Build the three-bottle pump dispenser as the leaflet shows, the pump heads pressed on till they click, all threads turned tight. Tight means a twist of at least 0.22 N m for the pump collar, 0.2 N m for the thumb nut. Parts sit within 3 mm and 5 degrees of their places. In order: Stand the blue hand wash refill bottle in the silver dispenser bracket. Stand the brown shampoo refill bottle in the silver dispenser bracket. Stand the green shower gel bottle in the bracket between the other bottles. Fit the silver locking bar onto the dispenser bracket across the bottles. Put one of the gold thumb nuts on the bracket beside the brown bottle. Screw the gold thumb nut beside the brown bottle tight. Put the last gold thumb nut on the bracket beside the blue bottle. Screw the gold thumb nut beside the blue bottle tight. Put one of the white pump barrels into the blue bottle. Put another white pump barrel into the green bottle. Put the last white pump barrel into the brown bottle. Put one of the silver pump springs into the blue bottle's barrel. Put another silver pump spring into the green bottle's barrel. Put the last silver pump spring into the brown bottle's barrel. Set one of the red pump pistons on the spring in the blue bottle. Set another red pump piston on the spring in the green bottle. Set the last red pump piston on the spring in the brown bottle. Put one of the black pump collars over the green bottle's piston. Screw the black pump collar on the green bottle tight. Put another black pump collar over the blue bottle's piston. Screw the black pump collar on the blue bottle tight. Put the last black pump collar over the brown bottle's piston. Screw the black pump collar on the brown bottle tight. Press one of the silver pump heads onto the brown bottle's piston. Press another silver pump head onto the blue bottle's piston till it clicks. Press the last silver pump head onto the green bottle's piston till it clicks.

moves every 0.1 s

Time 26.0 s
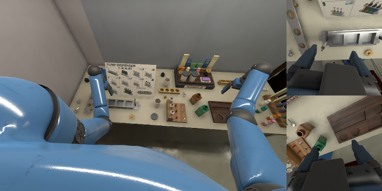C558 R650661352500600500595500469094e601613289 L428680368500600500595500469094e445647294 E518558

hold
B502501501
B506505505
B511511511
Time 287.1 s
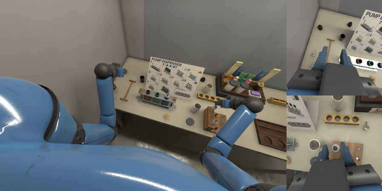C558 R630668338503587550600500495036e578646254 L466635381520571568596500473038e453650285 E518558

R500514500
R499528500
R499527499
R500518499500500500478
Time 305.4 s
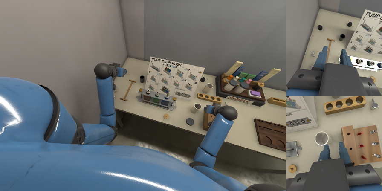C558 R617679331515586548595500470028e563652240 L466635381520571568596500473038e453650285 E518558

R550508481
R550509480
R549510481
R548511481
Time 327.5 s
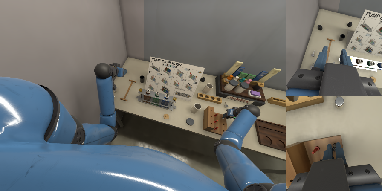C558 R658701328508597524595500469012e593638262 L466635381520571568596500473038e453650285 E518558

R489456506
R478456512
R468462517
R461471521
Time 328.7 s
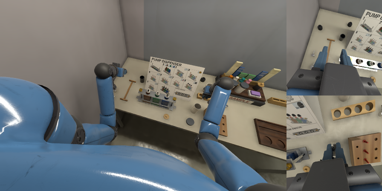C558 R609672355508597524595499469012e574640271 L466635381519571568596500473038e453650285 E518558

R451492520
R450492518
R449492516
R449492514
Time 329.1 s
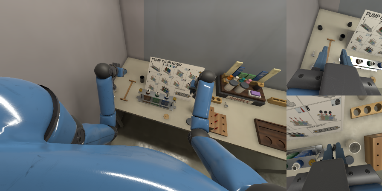C558 R587668363508597524595499469012e566639276 L466635381519571568596500473038e453650285 E518558

R448493512
R448493510
R448492507
R447492505
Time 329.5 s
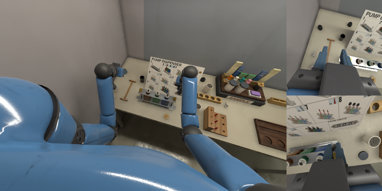C558 R564665368508597524595499470012e557638279 L466635381520571568596500473038e453650285 E518558

R447492504
R447492503
R447493502
R447493503
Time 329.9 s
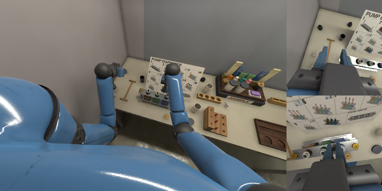C558 R540662369508597524595499469012e547636282 L466635381520571568596500473038e453650285 E518558

R447494503
R448497503
R450501503
R460504502
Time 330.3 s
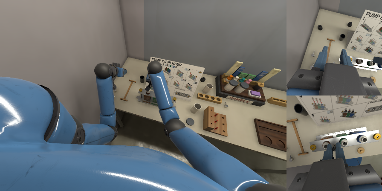C558 R520660370508597524595499469012e536631285 L466635381520571568596500473038e453650285 E518558

R474509501
R487509500
R496504500
hold
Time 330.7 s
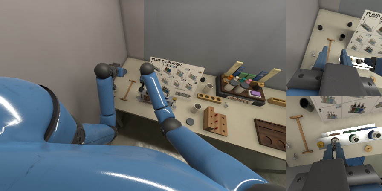C558 R510664371508597524595500469012e533630285 L466635381520571568596500473038e453650285 E518558

hold
hold
R501504500
R502508501
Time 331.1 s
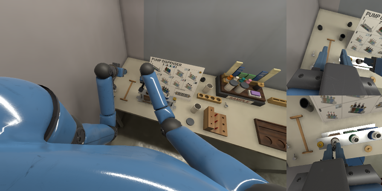C558 R510664371508597524595500470012e533630285 L466635381520571568596500473038e453650285 E518558

R502509501
R501508500
R500510499
R500512500
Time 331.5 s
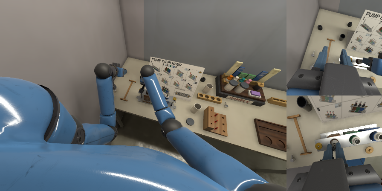C558 R510669371508597524595500470012e533631285 L466635381520571568596500473038e453650285 E518558

R500514500
R500515500
R500510500
hold
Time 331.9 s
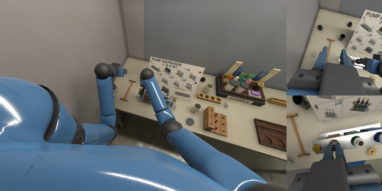C558 R510674371508597524595500470012e534632284 L466635381520571568596500473038e453650285 E518558

hold
hold
R500500500500500500513
hold
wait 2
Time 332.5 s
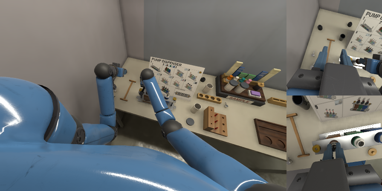C558 R510674371508597524595500470012e534632284 L466635381520571568596500473038e453650285 E518558

hold
hold
R504495496
R512488489
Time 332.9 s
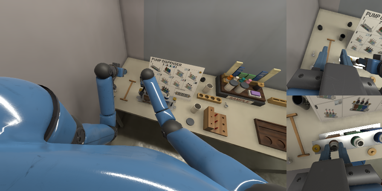C558 R511674371508597524595500470025e534632283 L466635381520571568596500473038e453650285 E518558

R523487480
R534492471
R539498465
R541501464
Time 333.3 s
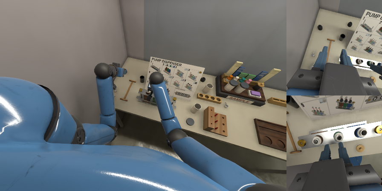C558 R524670359508597525595500470025e542641273 L466635381520571568596500473038e453650285 E518558

R541503464
R541504465
R541504466
R542504466
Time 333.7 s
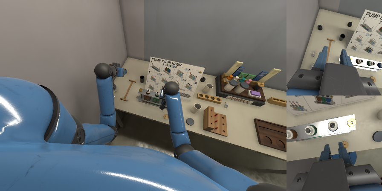C558 R542671344508597525595500470025e550648258 L466635381520571568596500473038e453650285 E518558

R543504467
R544504469
R545504471
R546504474
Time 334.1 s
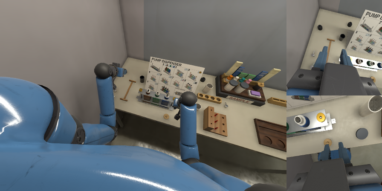C558 R562673330507597525595500470025e555652244 L466635382520571568596500473038e453650285 E518558

R547504476
R548504479
R550504481
R551503483
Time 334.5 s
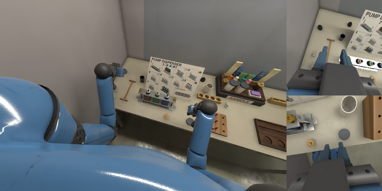C558 R583675320507597524595500470025e558653237 L466635381520571568596500473038e453650285 E518558

R551503485
R552503487
R552504488
R552505488
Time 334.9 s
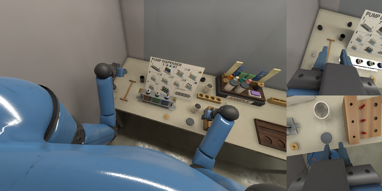C558 R606676314507597524595500470025e562652239 L466635381520571568596500473038e453650285 E518558

R552508488
R551512489
R547518490
R541524491
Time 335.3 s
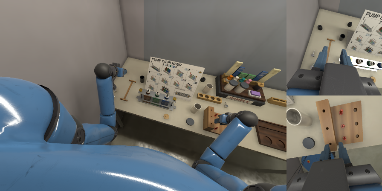C558 R628682309507597524595500470025e569651242 L466635381520571568596500473038e453650285 E518558

R529526494
R515524497
R505516499
R501507500
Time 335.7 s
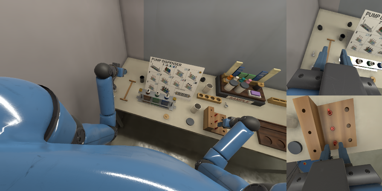C558 R636692307508597524595500470025e571651242 L466635381520571568596500473038e453650285 E518558

R500501501501500500500
hold
R500500500500500500500
R499507499
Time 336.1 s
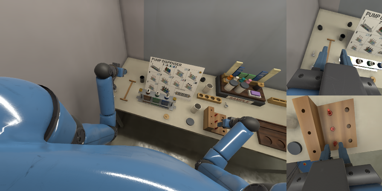C558 R636692307508597525595500470025e571651242 L466635381520571568596500473038e453650285 E518558

R499519498
R499524498500501500500
R499522499
R499517500
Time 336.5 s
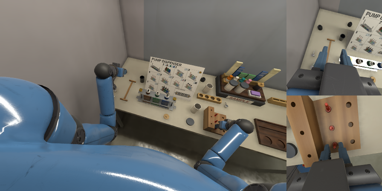C558 R636701306508597525595500469025e570651241 L466635381520571568596500473038e453650285 E518558

R500513500
R500509500500500500481
R500504500
R500501500
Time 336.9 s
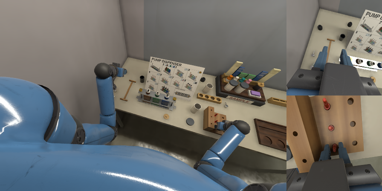C558 R636705307508597525595500469025e570651241 L466635381520571568596500473038e453650285 E518558

hold
hold
hold
hold
R500500499500500499497
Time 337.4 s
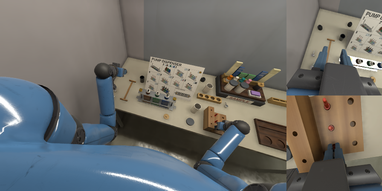C558 R636705307508597525595500469008e570651241 L466635381520571568596500473038e453650285 E518558

hold
hold
hold
R500485500
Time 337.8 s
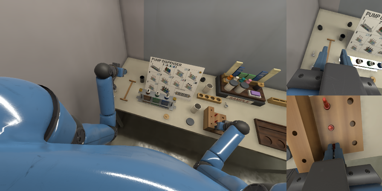C558 R636705306509597525595499469008e569651241 L466635381520571568596500473038e453650285 E518558

R499469501500499501500
R497457503500498500500
R493450505499497500500
R485449509499497500500
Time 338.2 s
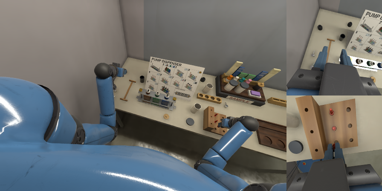C558 R634688308508597525596499472008e571651242 L466635381520571568596500473038e453650285 E518558

R478453513500497501500
R470460518500497501500
R463468522500496500500
R458477525500496500500
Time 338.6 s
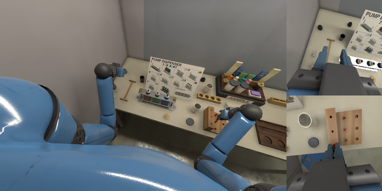C558 R621670315507597525597499476008e571650247 L466635381519571568596500473038e453650285 E518558

R455483527500496501500
R454489528501497500500
R453493528503497500500
R453494528502496500500
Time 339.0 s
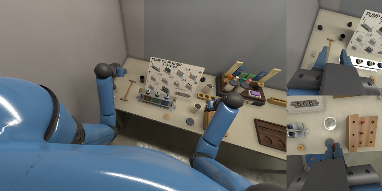C558 R601665327506596527598499481008e566650251 L466635381519571568596500473038e453650285 E518558

R453495528501496500500
R453495528501497501500
R453495527500497501500
R453494527499496501500
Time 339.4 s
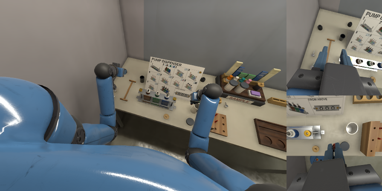C558 R580662339505596527599499486008e562648257 L466635381519571568596500473038e453650285 E518558

R453495527498496501500
R453496527499497501500
R453497527500497501500
R455500526500496501500
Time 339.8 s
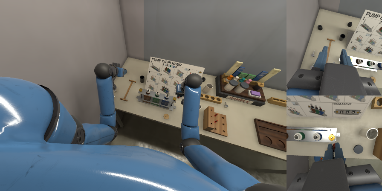C558 R559661351502597526600500491008e556644268 L466635381519571568596500473038e453650285 E518558

R459504524
R471508517500498500500
R483510510501498500500
R493507504
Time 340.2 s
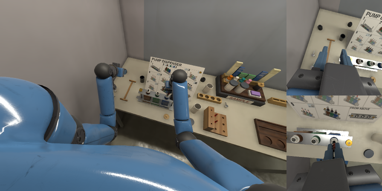C558 R546664359502597526600500495008e552642273 L466635381520571568596500473038e453650285 E518558

hold
hold
hold
R500500500
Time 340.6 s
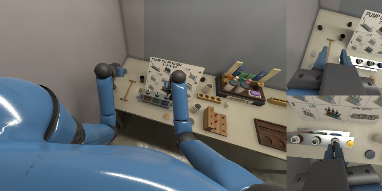C558 R545664360501597526600500495008e551642272 L466635381520571568596500473038e453650285 E518558

R500502501
R501504501500499501500
R501505500
R501505500
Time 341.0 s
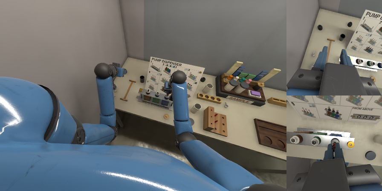C558 R546666360500597526600501496008e552642272 L466635381520571568596500473038e453650285 E518558

R500505500
R500505500
R500505500
R500505500
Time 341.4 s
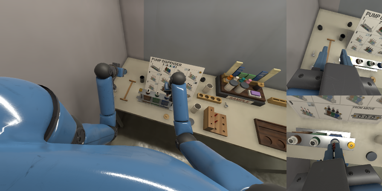C558 R546668360500597526600501496008e552643271 L466635381520571568596500473038e453650285 E518558

R500504499
R500504499
R500505499
R500506500
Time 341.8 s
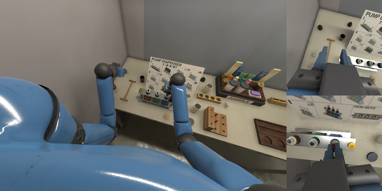C558 R546670360500596526600501496008e552643271 L466635381520571568596500473038e453650285 E518558

R500507500
R500508500
R500508500
R500508500
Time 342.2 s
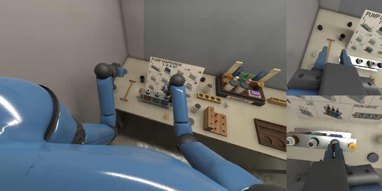C558 R546672360500596527600501496008e552643270 L466635382520571568596500473038e453650285 E518558

R500508500
R500508500
hold
hold
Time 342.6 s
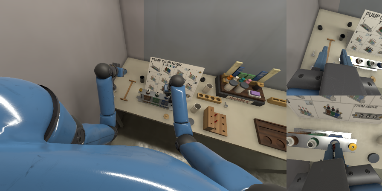C558 R546673361500596527600501496008e552643270 L466635382520571568596500473038e453650286 E518558

R500508500
hold
R500501501500500500500
hold
hold
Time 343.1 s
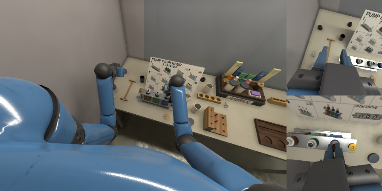C558 R546672360500596527600501496008e552643269 L466635381520571568596500473038e453650285 E518558

hold
hold
R500500500
hold
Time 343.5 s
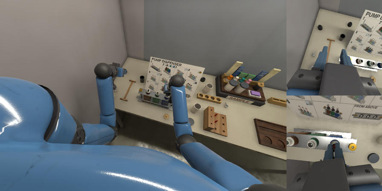C558 R546673360500596527600501496008e552643270 L466635382520571568596500473038e453650285 E518558

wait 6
R500500500500500500516
hold
hold
hold
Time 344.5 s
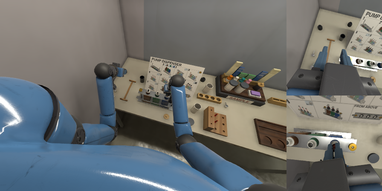C558 R546673360500596527600501496014e552643270 L466635381520571568596500473038e453650285 E518558

hold
hold
R500498500
R501487499
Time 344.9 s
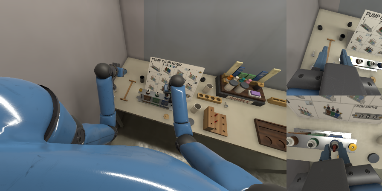C558 R546672360500596527600501496024e552643270 L466635381520571568596500473038e453650285 E518558

R503472498
R517470494
R535476490499500500503
R547488487
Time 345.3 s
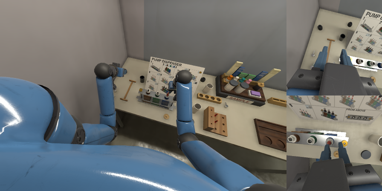C558 R554661358500596527600501496024e555642272 L466635381520571568596500473038e453650285 E518558

R552499486
R553506485
R553509485
R552511486
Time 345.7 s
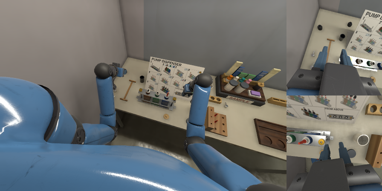C558 R576662352500596526600501496027e563644267 L466635381520571568596500473038e453650285 E518558

R551512485
R551512485
R552512486
R552512486
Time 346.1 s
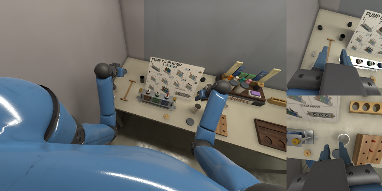C558 R600668345500596526600501496027e570645263 L466635381520571568596500473038e453650285 E518558

R552512486
R551512486
R551513486499501499500
R550517486
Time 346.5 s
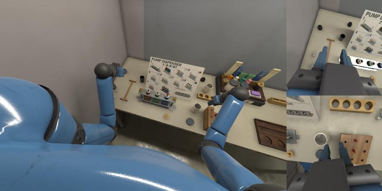C558 R623674339500597526600501496027e579643262 L466635381520571568596500473038e453650285 E518558

R548521486
R542527488
R535531490
R523529493
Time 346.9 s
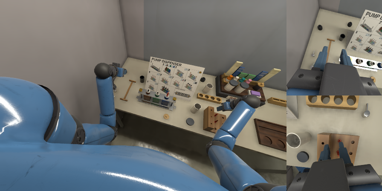C558 R641685333500597525600501495027e586641262 L466635381520571568596500473038e453650285 E518558

R510523497
R503513500
R500505500
hold
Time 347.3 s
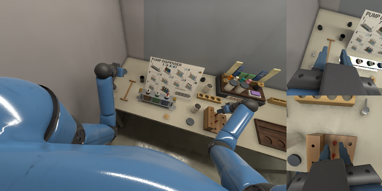C558 R644692333501597526600501495027e588641261 L466635381520571568596500473038e453650285 E518558

hold
hold
hold
hold
R499499501
